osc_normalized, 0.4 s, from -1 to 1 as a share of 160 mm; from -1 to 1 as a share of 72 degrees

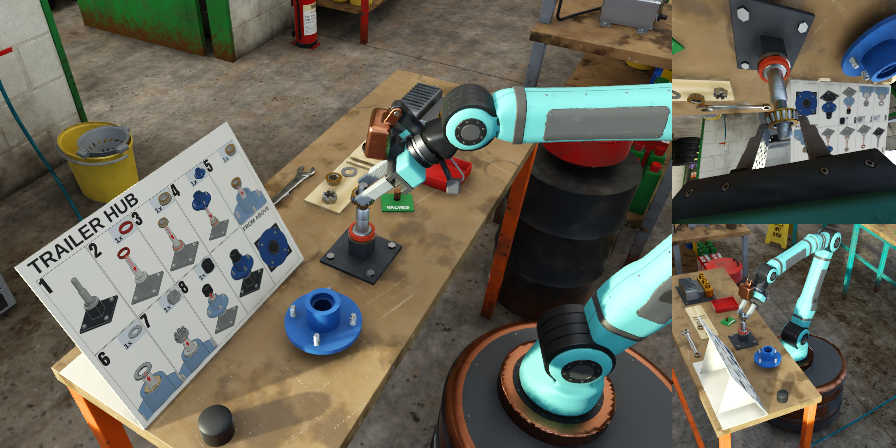R 382 331 1023, 50 52 -69, -72 70 0, 42. Base. Camera -230 868 1644, 60 -46 -65, -61 -79 -1

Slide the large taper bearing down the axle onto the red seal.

[0.001, 0.001, -0.231, 0.000, 0.000, 0.000, 0.42, 0.000, 0.000, 0.000]
